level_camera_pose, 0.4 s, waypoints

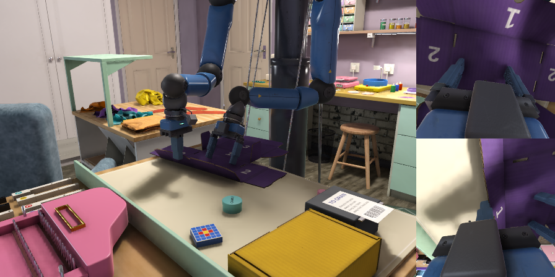R -109 358 1013, -1 100 -2, 66 2 76, 0. L 31 394 1074, -32 87 -37, -76 0 65, 94. Base. Camera 423, -1 29 96, 100 3 0
R473590503499600498566502576000 L508599518468587463424500565094 B500500500

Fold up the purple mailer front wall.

R481588513500600500565500576000 L508600518468587463424500565094
